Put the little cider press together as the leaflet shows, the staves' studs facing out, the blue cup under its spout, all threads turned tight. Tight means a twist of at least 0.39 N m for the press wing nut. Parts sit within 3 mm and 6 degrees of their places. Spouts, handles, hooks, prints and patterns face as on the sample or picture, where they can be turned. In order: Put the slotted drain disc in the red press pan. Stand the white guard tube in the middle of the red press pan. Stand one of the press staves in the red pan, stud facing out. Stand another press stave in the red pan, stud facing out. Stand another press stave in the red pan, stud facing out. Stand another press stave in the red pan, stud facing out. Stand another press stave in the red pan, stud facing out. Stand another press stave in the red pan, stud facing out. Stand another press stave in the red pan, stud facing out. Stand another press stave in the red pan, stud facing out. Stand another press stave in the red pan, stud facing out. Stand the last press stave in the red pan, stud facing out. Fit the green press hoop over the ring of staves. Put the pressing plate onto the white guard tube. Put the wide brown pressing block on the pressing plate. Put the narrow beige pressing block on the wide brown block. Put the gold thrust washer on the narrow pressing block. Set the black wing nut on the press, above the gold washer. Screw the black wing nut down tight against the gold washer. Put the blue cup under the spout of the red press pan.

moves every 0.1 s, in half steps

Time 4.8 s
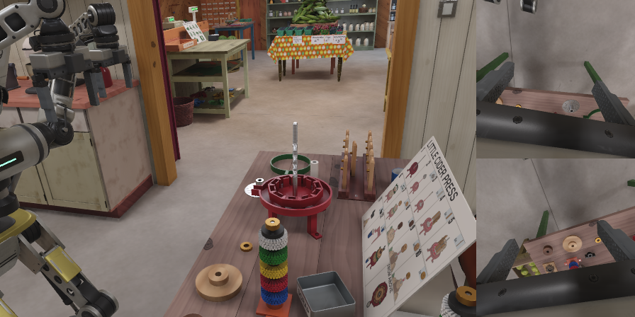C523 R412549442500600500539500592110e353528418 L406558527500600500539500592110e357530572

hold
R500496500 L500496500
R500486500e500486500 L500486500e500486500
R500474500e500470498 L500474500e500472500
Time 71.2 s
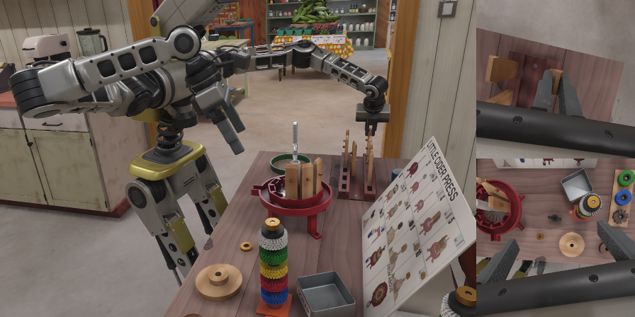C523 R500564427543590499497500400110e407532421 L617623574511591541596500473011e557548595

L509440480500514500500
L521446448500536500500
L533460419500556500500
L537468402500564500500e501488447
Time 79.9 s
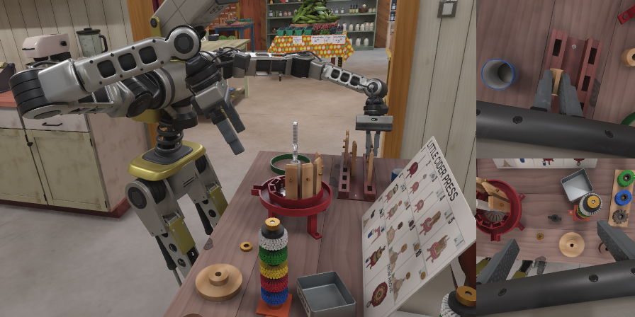C523 R500564427543590499497500400110e407532421 L603624528488591460404500527011e557559597

L492450495500508500500
L482440490500520500500e500468500
L463450479500542500500e502474482
L444468469500560500500e504486469
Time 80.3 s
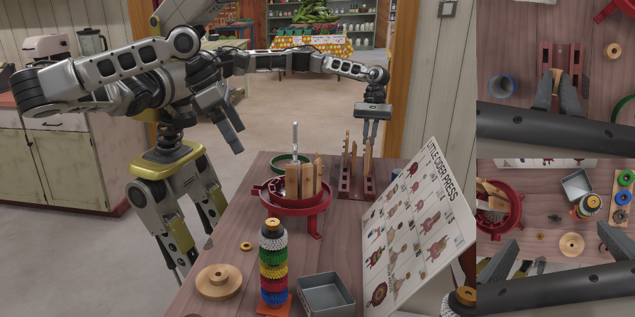C523 R500564427543590499497500400110e407532421 L597612524480591463413500549011e557554595

L437476465500570500500
L437476465500572500500
L437474465501572502500
L436476468501572502500
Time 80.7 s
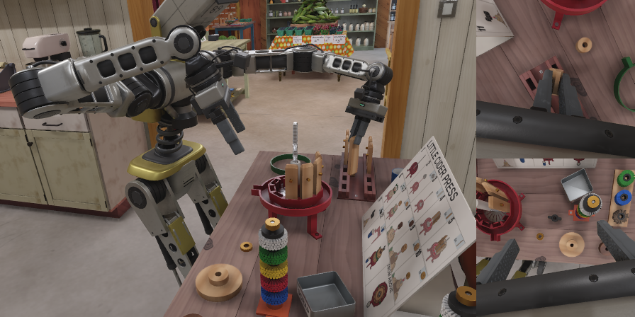C523 R500564427543590499497500400110e407532421 L583606517463591480451500587011e558552585

L438474466500572500500
L441474467500572500500
L442474469498570501500
L442476469498570501500
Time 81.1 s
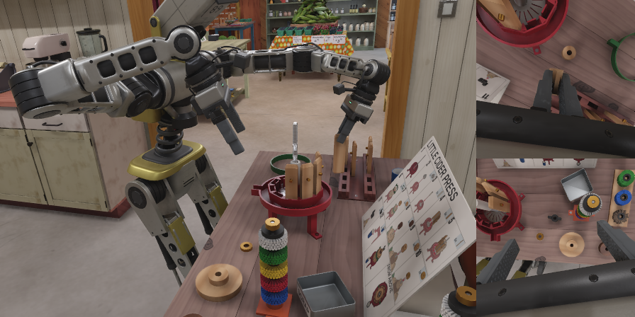C523 R500564427543590499497500400110e407532421 L570601510458591501504500600011e556550572

L442476469500572500500
L443474468500572500500
L445474467501570502500e476480437
L448478467501568502500e473476439
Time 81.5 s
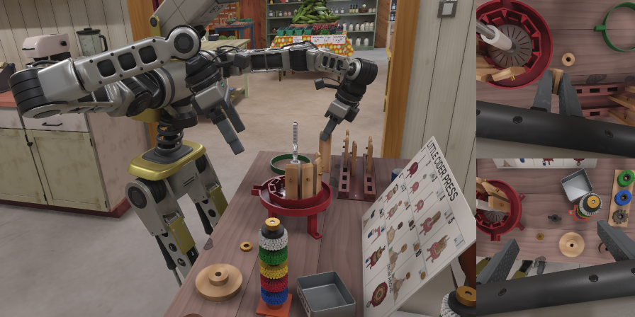C523 R500564427543590499497500400110e407532421 L559596503463591521550500587011e552546558

L452482469500562500500e472470446
L458488472500550500500e474478457
L466498477500528500500e482490469
L476510482500510500500
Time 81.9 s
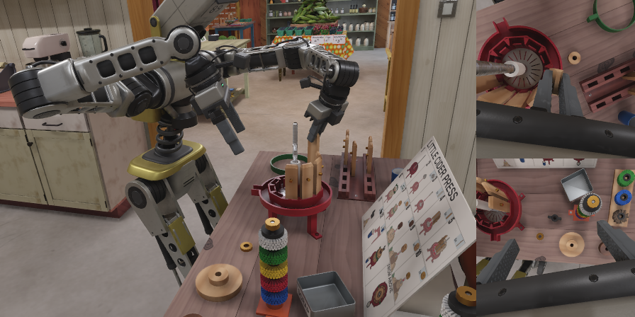C523 R500564427543590499497500400110e407532421 L549594497474590534578500562011e547542549

L488508489
hold
L500500500
hold
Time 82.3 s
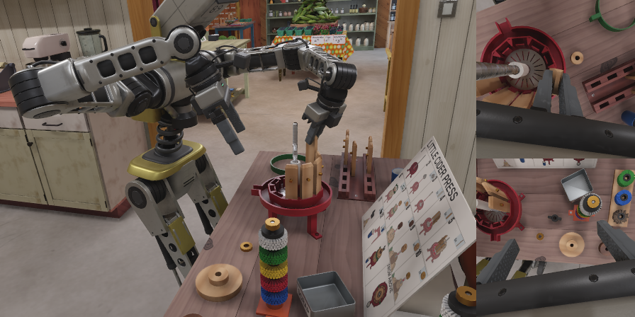C523 R500564427543590499497500400110e407532421 L548594496474590534579500562011e546542548

hold
L498506501
L498512501
L501516502
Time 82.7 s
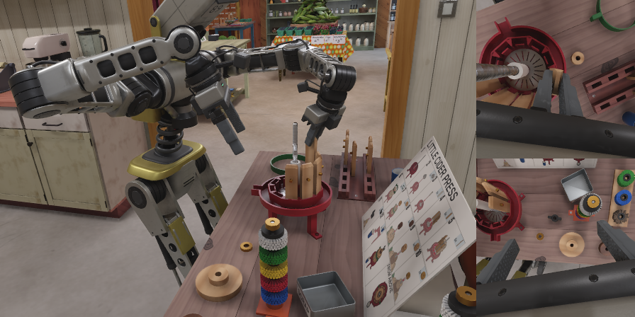C523 R500564427543590499497500400110e407532421 L548596496474591533579500562011e547543548

L501518502
L500516500
L500512500
L500508500
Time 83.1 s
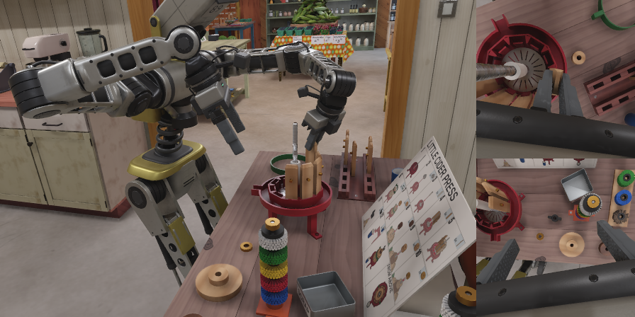C523 R500564427543590499497500400110e407532421 L548600496474591533579500562011e547545548

hold
hold
hold
L500508500
L500518500
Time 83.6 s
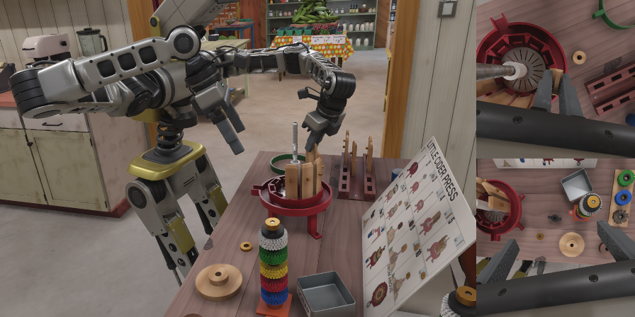C523 R500564427543590499497500400110e407532421 L548601496474591533578500562011e547545548

L500522500
L500522500
L500516500
L500508500
